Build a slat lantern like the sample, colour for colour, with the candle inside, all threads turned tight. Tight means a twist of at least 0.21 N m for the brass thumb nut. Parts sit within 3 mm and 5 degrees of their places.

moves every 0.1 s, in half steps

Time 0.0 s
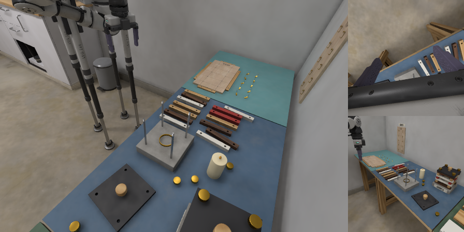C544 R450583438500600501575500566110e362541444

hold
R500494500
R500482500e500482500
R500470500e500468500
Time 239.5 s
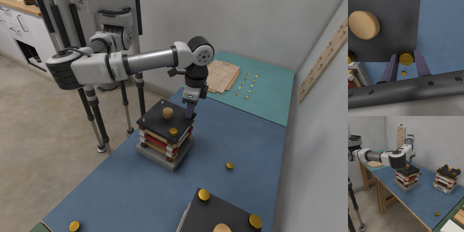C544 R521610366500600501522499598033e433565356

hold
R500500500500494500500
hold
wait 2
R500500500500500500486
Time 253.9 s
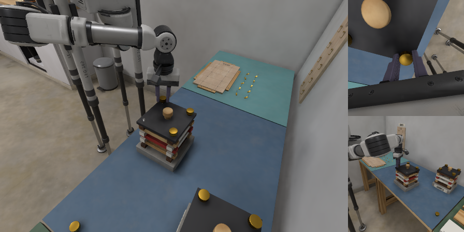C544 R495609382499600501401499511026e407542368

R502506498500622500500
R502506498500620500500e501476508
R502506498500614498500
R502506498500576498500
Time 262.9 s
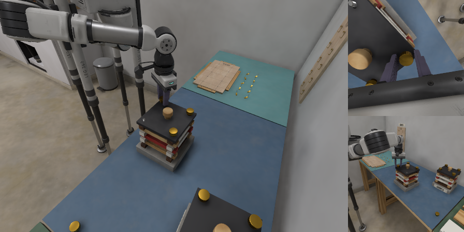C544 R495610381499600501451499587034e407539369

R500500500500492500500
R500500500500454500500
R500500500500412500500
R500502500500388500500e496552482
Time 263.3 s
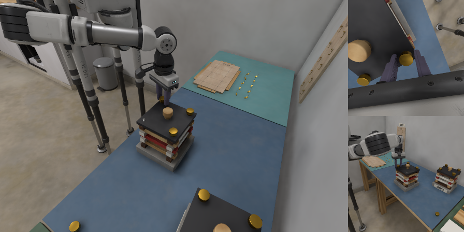C544 R495610382499600501428499569034e407542368

R500502500500384500500
R500500500500382500500
R498500498500382500500
R498500500500382500500
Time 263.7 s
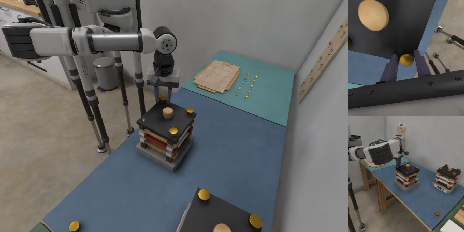C544 R495610381499600501400499495034e407551365

R500500500500382500500
R500500500500382500500
R500500500500382500500e505542490
R500500500500382500500
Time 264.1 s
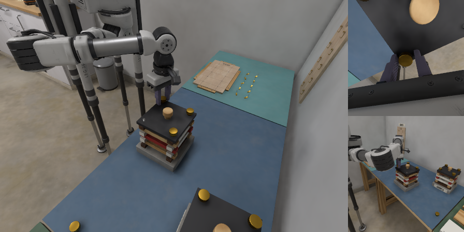C544 R495610381499600501435500424034e408559363

R500500500500382500500
R500500500498382500500
R500500500500382500500e496494502
R500500500500382500500
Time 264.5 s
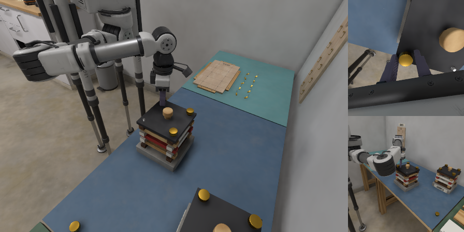C544 R495610382500600501511501401034e408563362

R498500500500384500500
R500500500500382500500e498500500
R500500500500382500500e498490502
R500500500500382500500
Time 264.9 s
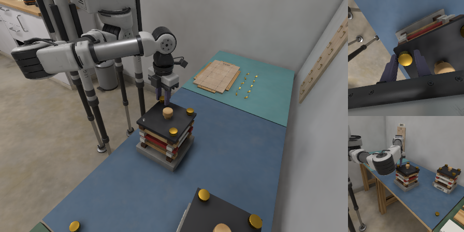C544 R495610381500600501580501440034e408562363

R500502500500382500500e500502500
R500500500500382500500e500490502
R500500500500382500500
R500500500500382500500e504510498
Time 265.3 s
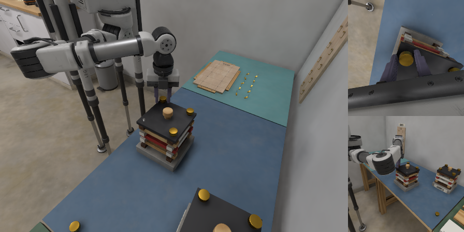C544 R495610382500600501599500516034e408563363

R500500498500382500500e500490502
R500500500498382500500
R500500502498382500500
R500500500500382500500
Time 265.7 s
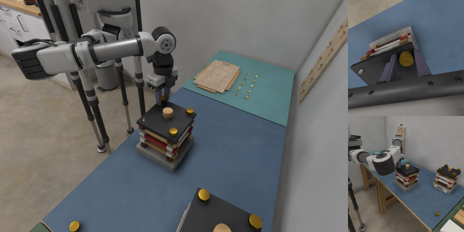C544 R495610382500600500556499583034e408564362

R500500498500390502500
R500500500500428500500
R500500502500470500500
R500500500
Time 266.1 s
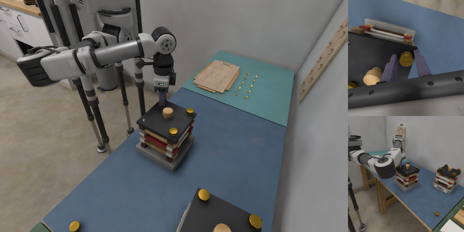C544 R495610382500600501507499600034e409568362

hold
hold
R500500500500500500486
hold
hold
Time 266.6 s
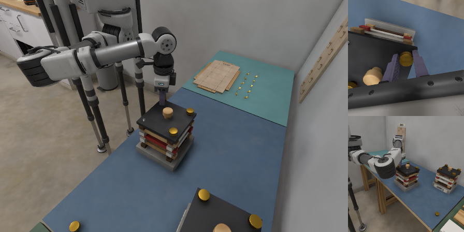C544 R495610382500600501506499600027e409568362

hold
hold
hold
R500500498498524500492
R500500498498568500500
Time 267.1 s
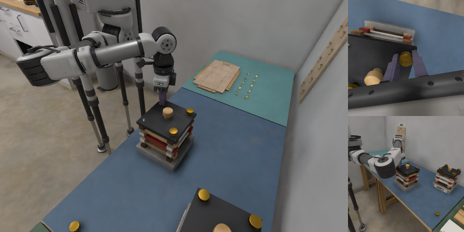C544 R495610382500600501517499599026e409568362

R500500498500604500500
R500500498500618500500
R500500498500618500500
R500500498500618500500
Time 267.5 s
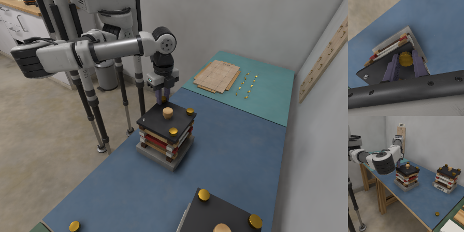C544 R495610382500600501581500558026e408562363

R500500498500620500500
R500500498500620500500
R500500498500620500500
R500500498500620500500
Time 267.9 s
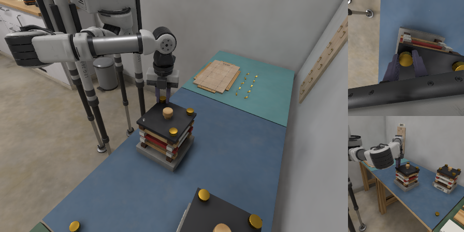C544 R495610382500600501598500481026e407555364

R500500498500620500500
R500500498500620500500
R500500498500620500500
R500500498500620500500
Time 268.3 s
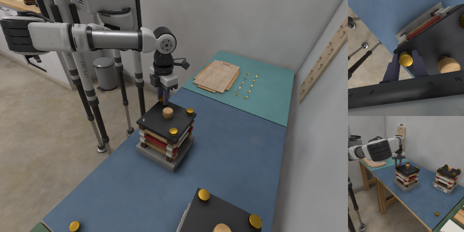C544 R495610382499600501553501415026e407547366

R500500498500618500500
R500500498500618500500e497482506
R500500498500620500500e500488504
R500500498500620500500e498510496
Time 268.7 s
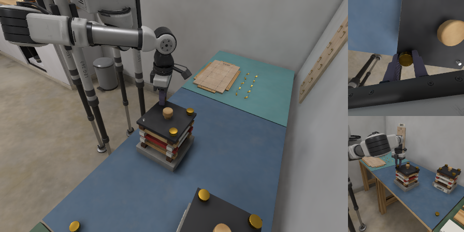C544 R495610382499600501475501403026e407542368

R500500500500620500500e496500500
R500500500500618498500e498500502
R500500500500618498500e498500502
R500500500500618500500e500496502
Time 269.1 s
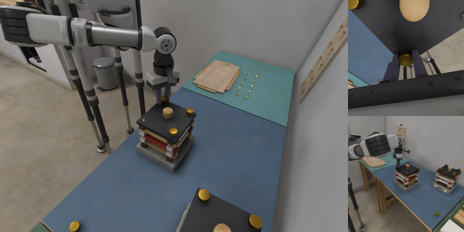C544 R495610382499600501412500452026e407542368

R500500498500618500500e500510496
R500500500500618500500
R500500500500618500500e498506498
R500498500500618500500e500500500
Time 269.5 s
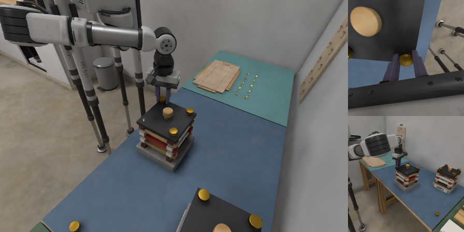C544 R495610382499600501405499531026e407542368

R500498500500618500500
R500500500500618500500
R500498500500594500500
R500498500500550500500e501486506
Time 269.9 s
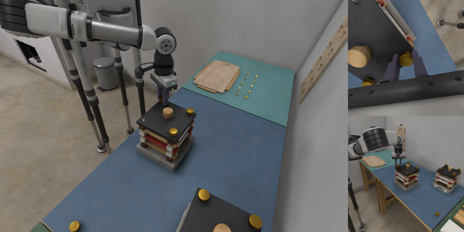C544 R495610382499600501448499585026e407537370

hold
hold
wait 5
R500496500500500500510
R500496500500500500507
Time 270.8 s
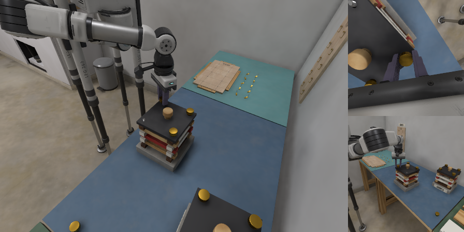C544 R495610382499600501449499586026e407537370

hold
hold
R500500500
hold
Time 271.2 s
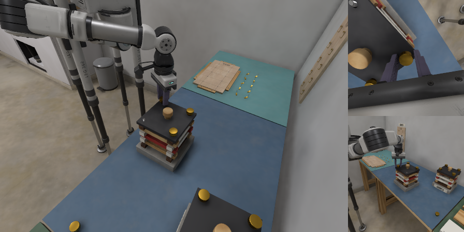C544 R495610381499600501449499586033e407537370

R500500500500476500500
R500500500500434500500
R500500500500398500500
R500500500500384500500
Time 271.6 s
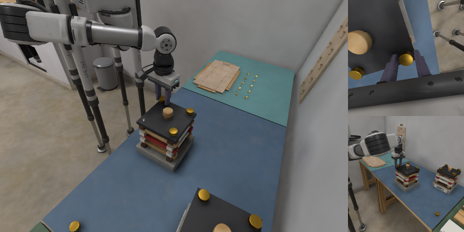C544 R495610381499600501415499553033e407541368

R500500500500382500500
R500500500500384500500e502548484
R500500500500384500500
R500500500500382500500
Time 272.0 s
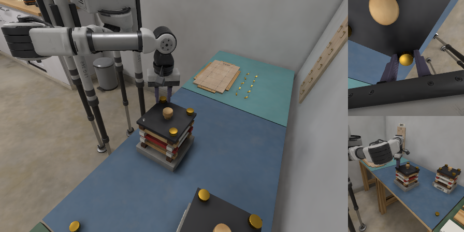C544 R495610381499600501403500475033e407550365

R498502500500382500500
R500500500500382500500
R500500500500384500500
R500500500500384500500
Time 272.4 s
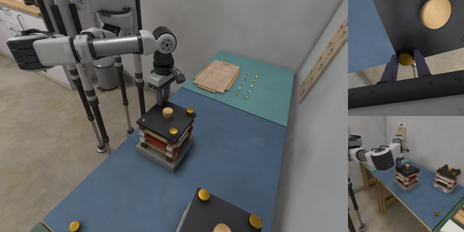C544 R495610382499600501451501413033e408557363

R500500500500382500500e503538492
R500500500500382500500
R500500500498382500500e502520496
R500500500500384500500e498498500
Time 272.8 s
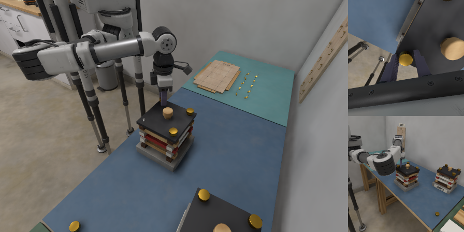C544 R495610382500600500530500405033e408563362

R500500500500382500500
R498500500500382500500e500508500
R500502500500382500500e498494502
R500500500500384500500
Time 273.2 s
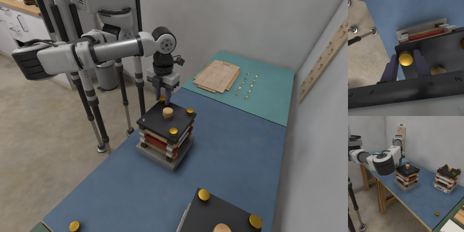C544 R495610381500600501590501456033e408563362

R500500500500384500500
R500500500500382500500e502498500
R500500500500382500500e498482504
R500498500498382500500
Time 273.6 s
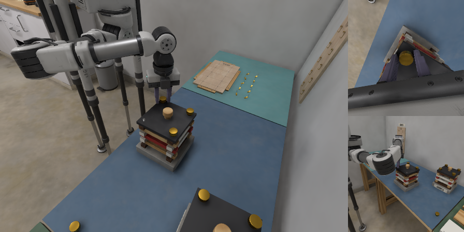C544 R495610382500600501594500535033e408562362

R500500500500382500500e502504500
R500500500500382502500e498490500
R500500500500384502500
R500500500500384500500
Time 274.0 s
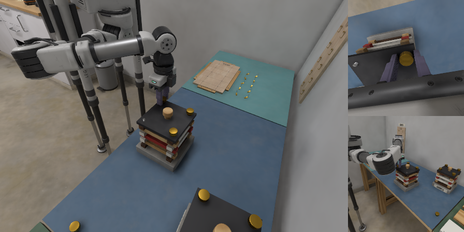C544 R495610382499600501540500592033e408563362

R500502500500406500500
R500500500500448500500
hold
hold
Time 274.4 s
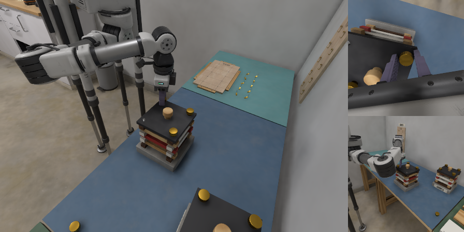C544 R495610382499600501508499600033e409566362

hold
hold
hold
R500502500
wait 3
R500500500500500500487
hold
